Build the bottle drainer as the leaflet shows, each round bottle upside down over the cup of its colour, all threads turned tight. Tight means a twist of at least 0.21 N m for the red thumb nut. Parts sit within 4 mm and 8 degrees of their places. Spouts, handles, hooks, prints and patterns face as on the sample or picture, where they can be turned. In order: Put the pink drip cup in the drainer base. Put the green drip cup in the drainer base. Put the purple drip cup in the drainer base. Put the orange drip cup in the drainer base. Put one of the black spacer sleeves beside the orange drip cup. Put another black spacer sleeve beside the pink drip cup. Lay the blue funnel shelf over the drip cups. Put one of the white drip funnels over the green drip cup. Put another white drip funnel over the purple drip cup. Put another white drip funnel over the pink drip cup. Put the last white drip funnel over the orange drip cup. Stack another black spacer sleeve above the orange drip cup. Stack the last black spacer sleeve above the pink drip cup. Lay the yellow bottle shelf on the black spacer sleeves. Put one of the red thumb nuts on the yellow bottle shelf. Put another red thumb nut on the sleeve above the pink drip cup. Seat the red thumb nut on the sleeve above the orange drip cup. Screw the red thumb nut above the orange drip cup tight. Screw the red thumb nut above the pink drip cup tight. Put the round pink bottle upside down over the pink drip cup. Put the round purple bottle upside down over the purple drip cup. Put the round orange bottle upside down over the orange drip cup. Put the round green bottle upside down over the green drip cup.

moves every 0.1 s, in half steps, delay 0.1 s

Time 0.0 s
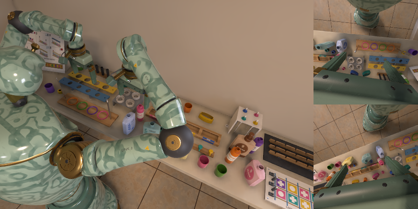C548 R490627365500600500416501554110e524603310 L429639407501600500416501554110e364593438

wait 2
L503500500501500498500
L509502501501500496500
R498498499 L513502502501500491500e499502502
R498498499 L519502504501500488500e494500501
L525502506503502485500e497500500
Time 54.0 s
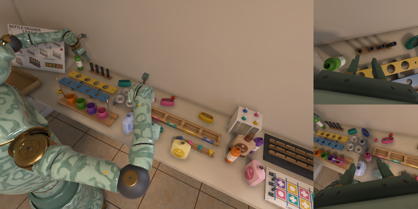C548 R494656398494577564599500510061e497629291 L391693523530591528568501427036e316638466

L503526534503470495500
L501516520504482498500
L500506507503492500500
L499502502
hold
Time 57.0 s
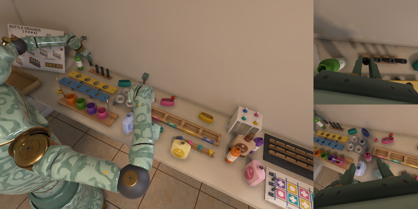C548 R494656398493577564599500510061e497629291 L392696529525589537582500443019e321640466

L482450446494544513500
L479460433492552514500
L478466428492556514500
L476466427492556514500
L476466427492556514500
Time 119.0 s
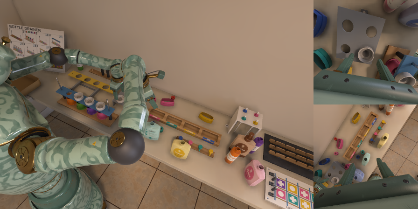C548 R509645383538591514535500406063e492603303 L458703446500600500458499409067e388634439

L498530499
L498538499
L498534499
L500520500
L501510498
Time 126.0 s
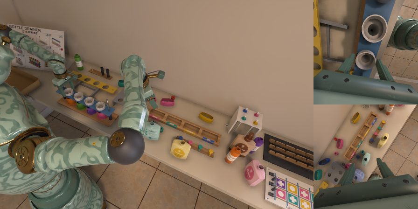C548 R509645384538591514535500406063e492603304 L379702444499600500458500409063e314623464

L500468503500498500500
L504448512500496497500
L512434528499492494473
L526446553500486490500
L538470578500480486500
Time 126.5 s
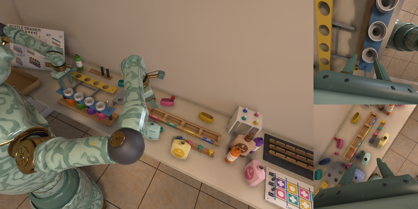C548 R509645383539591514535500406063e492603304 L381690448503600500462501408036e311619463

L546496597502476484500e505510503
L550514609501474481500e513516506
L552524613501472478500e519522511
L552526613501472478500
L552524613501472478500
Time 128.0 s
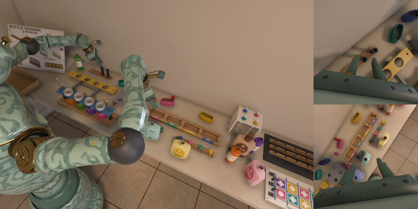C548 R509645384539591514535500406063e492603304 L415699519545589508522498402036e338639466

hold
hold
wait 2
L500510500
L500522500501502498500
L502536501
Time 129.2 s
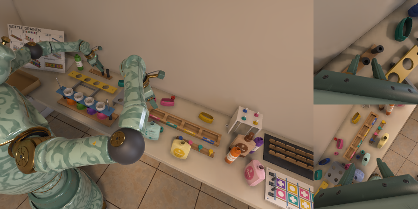C548 R509645384538591514535500406063e492603304 L415711519545589509521499402036e340646465

hold
L500498500502500501477
hold
hold
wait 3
L498484499
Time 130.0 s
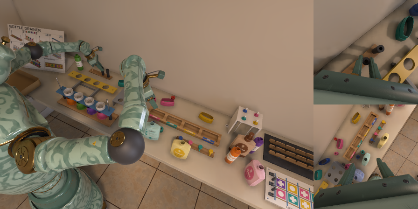C548 R509645384538591514535500406063e492603304 L415711519545589509521499402019e340646465

L498468499
L500442497
L496420492499504502500
L483416476499516504500
L470426456501530506500
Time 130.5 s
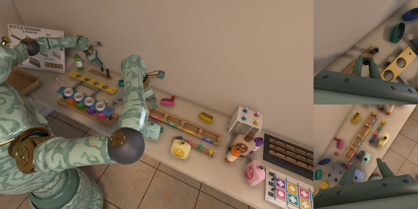C548 R509645384538591514535500406063e492603304 L415699519545589509520500402019e337639466

L457438440501542508500
L449450427502550511500
L446456420501554513500
L445456419499556512500e451462492
L445458419499556509500
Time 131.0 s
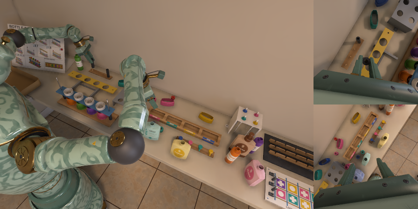C548 R509645384538591514535500406063e492603304 L403683502538592495481503402019e322628466

L442456419497556508500
L442456419497556505500
L445456419495558504500
L445456419493558503500
L445454419492558501500
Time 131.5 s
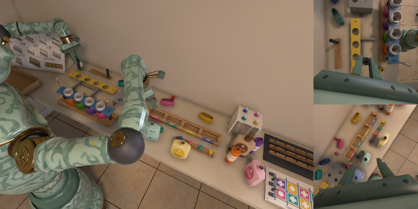C548 R509645384538591514535500406063e492603304 L388672480526594478435500424019e309621462

L444452421491556499500
L444454421491556496500
L445460422489554495500
L447468426488552496500
L457490440490544497500e478496489
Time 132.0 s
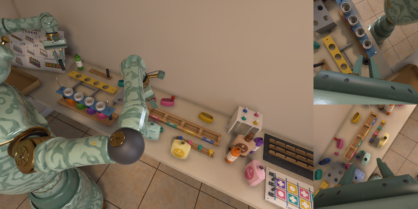C548 R509645384538591514535500406063e492603304 L373660459513592462406499467019e298619458

L468512455492532497500
L481524474494518498500
L491528489497508500500
L498518496
hold
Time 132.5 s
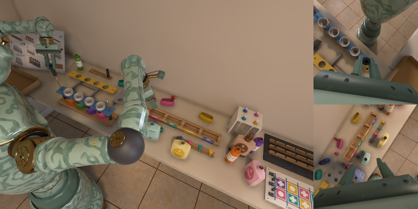C548 R509645384538591514535500406063e492603304 L366663449504589454400500492019e294620457

hold
hold
hold
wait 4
L498508499
L498516499
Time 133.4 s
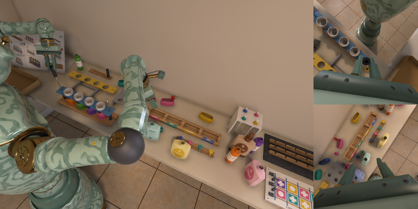C548 R509645384539591514535500406063e492603304 L366664449503589455400500492019e294620457

L500518500
L500516500
hold
hold
hold
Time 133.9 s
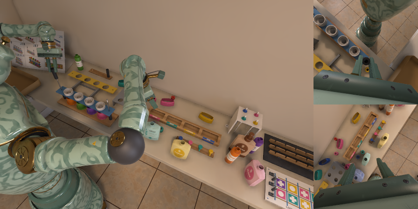C548 R509645384538591514535500406063e492603304 L366667449503589455400500492019e294622457

L503506500499500502500
L507514500499500504500
L506516499
L503514500
L500514500
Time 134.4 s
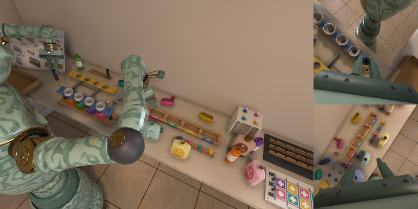C548 R509645384539591514535500406063e492603304 L367670449501589454400497492019e296622458

L500512500500500500500
L503506500
L503502500
hold
hold
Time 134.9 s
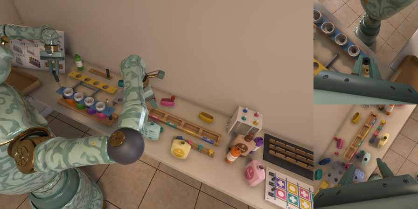C548 R509645384539591514535500406063e492603304 L367672449500589454400496492019e296623458

L498508499501500496500
L496518499500500493500
L496538499500500493500
L498554499
L498562499
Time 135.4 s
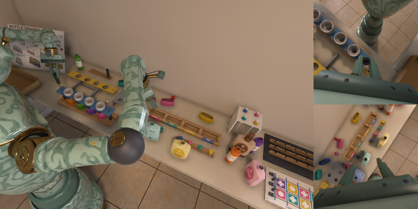C548 R509645383538591514535500406063e492603304 L366679449504589454400500492019e294625457

L500558500
L500542500
L500524500
L498510499
hold
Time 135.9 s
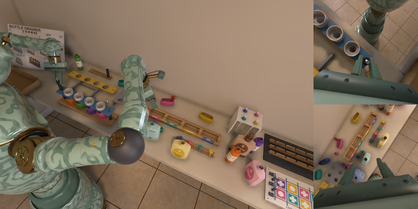C548 R509645384538591514535500406063e492603304 L366690449504589454400500492019e295629458

hold
L500498500
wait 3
L501498498
hold
hold
L500500500500500500513
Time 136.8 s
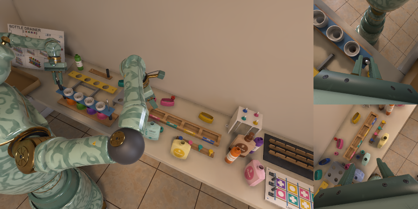C548 R509645384539591514535500406063e492603304 L366690449504589454400500492019e295630458

hold
hold
hold
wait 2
L498486499
L498466499e498484499
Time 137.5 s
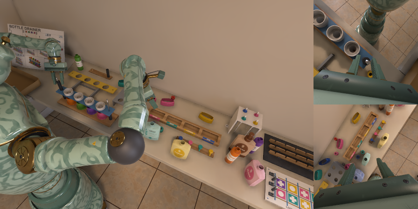C548 R509645384539591514535500406063e492603304 L366690449504589454400500492032e295630458

L502438501500498500500e499476494
L507418505502496501500e502472497
L517422514503486502500e510472500
L531436529505474503504
L544472546507462505500
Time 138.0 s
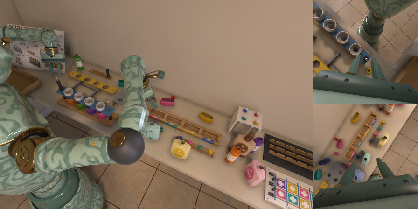C548 R509645384538591514535500406063e492603304 L368674450506590456401500487032e295624458

L554504558510452507500
L561526566510446507500
L565536568511444505500
L565538568510444503500
L565538568509444501500
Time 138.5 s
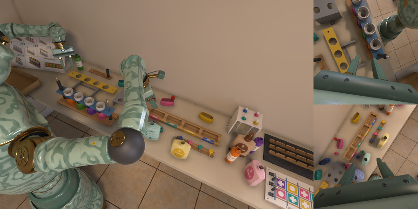C548 R509645384539591514535500406063e492603304 L383675466517593468416496445036e305622461

L565538568507442500500
L565538571507442497500e551508512
L565538571506442495500e552510510
L565536568505442493500e550520509
L565536568503442492500
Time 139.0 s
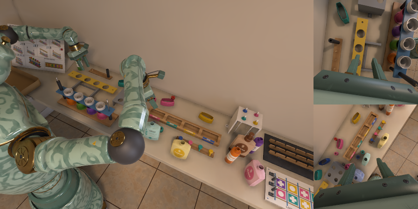C548 R509645384539591514535500406063e492603304 L401685485529595486456500410036e319625465

L563536570503444490500
L565536571501444488500
L562536568499444487500
L556532562500448486500
L548528554501456488500
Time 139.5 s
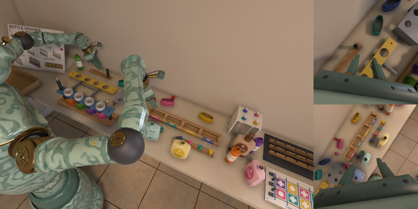C548 R509645384539591514535500406063e492603304 L418694504540592503508500400036e335633466

L535520540501468491500
L521514525502480494500
L509506511502490497500
hold
hold
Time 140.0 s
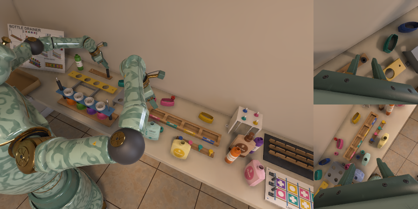C548 R509645384539591514535500406063e492603304 L427699514543589514534499406036e345638465

L498500499
hold
hold
hold
L497510500
L496522502
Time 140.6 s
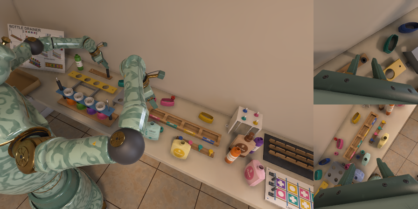C548 R509645384538591514535500406063e492603304 L427699514544589515534499406036e344638465

L499538502
L500550500
L500544500
L498528499
L498512499
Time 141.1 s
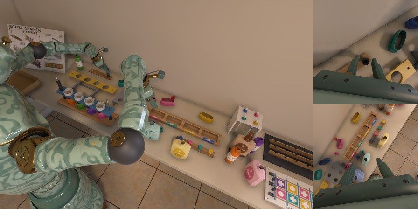C548 R509645384538591514535500406063e492603304 L427710514543589515534499406036e346644464

L498502499
hold
L498498499500500500477
hold
hold
hold
